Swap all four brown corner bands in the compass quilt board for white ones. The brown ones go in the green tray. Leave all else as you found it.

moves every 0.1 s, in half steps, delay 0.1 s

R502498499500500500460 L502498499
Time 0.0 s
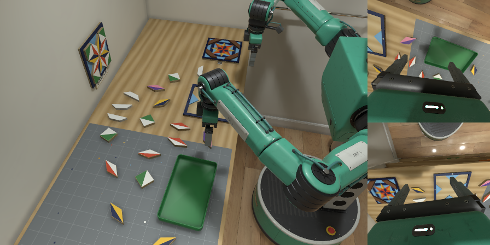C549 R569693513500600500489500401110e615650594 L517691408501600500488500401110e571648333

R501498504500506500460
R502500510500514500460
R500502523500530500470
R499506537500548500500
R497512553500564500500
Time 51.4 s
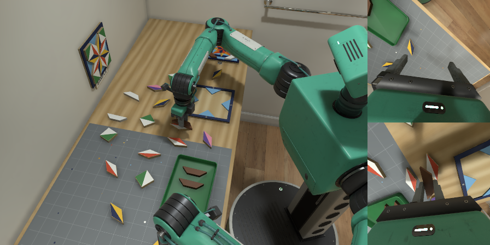C549 R495726442500600501546499589024e529670529 L492691308501600500522500402110e568648256

R501498363498488501500e412492382
R505496361498488501500
R509498362500490500500
R512500363500490500500
R513504366498488501500
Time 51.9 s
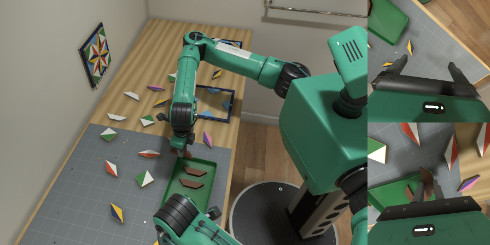C549 R495726405500600500536499593024e506668498 L493691308501600500522500402110e568648256

R515506372499488503500
R516506391499490503500e476500393
R514506413498492501500e486500413
R510504443498494501500
R507502467
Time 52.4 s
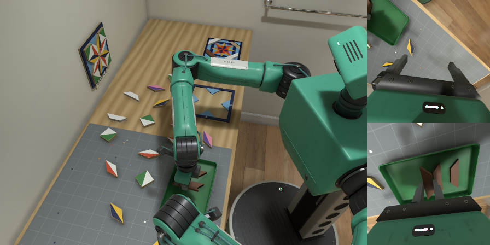C549 R499728373500600500527500596024e498668467 L493692308501600500522500402110e568648256

R504500488
hold
hold
hold
R501498502
R500498504
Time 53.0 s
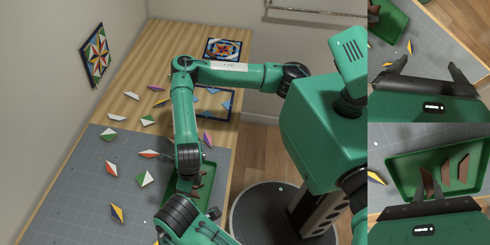C549 R499729369500600500526500597024e497668462 L493692308501600500522500402110e568648256

hold
R500498504
hold
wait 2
R503510503
R503522503500498500500
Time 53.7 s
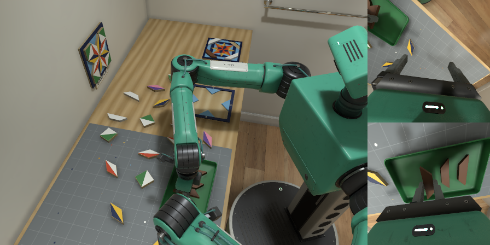C549 R499729369500600500526500597024e497668463 L493692308501600500522500402110e568648256

R501532504
R501536502
R501534502
R501528502
R503518501
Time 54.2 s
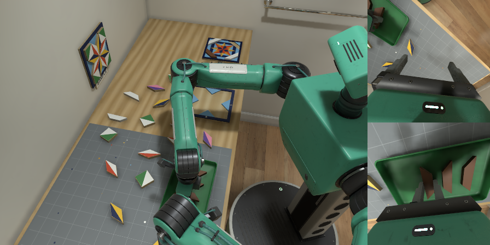C549 R499737369500600500525500597024e497673463 L493692308501600500522500402110e568648256

R503510501
R503504501
hold
hold
R503504501500500500522
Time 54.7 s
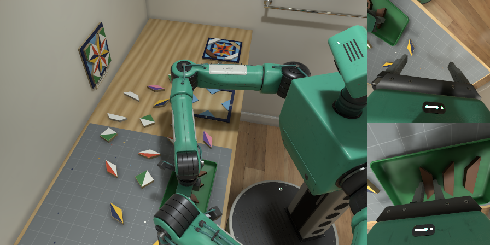C549 R499740369500600500525500597024e497674463 L493691308501600500522500402110e568648256

hold
hold
hold
hold
hold
R501486502
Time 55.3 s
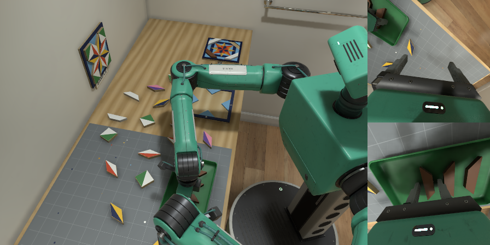C549 R499740369500600500525500597046e497675463 L493692308501600500522500402110e568648256

R501474504
R497454510
R493442520500502500500
R482448541500504500500
R473466564500506500500
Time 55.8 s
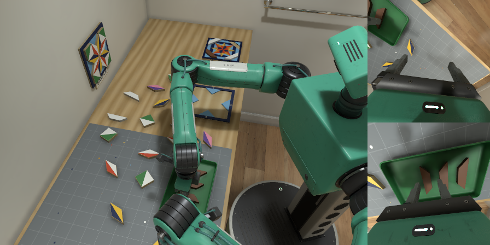C549 R498731372500600500526500597046e497670465 L493692308501600500522500402110e568648256

R461482588500508500500
R450494605500508500500
R445498615500508500500e528500601
R445498619500508500500e533498599
R443498620500508500500e537500591
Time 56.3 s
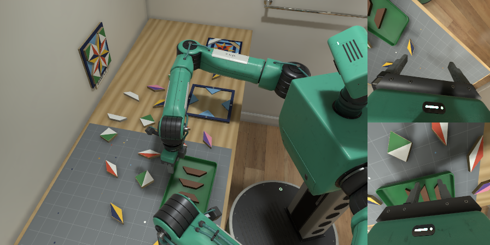C549 R485728398500600500533500595046e502669487 L493692308501600500522500402110e568648256

R441498621500508500500
R443498620500508500500
R442498618500508500500
R442500618502510499500
R443498620503508501500
